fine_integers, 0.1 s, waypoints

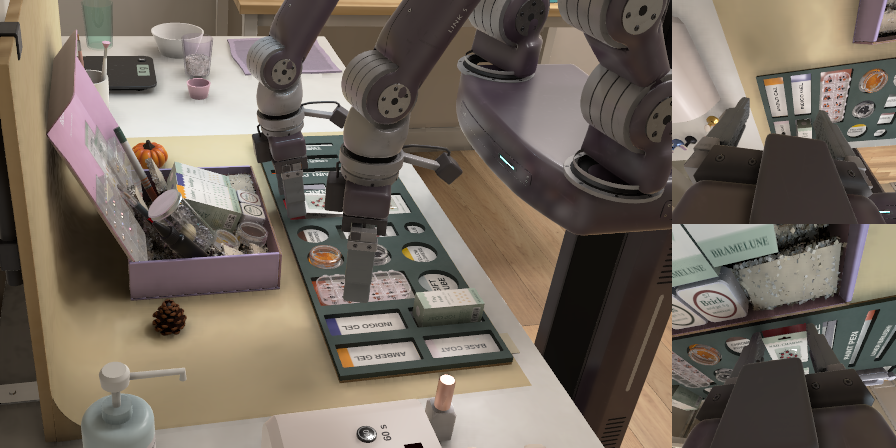R 429 -73 33, -17 0 -99, -1 -100 0, 61. L 422 254 129, 0 1 -100, -32 -95 -1, 94. Base. Camera 694 1006 674, -26 -81 -52, -96 25 9
42859,-7334,3288,31292,-190,-2701,6145,42220,25415,12920,-30927,5060,86,9351,0,0,0

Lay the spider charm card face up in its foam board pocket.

42916,-7351,2733,31231,-135,-2729,7345,42214,25330,12925,-30901,5300,39,9351,48,64,-6
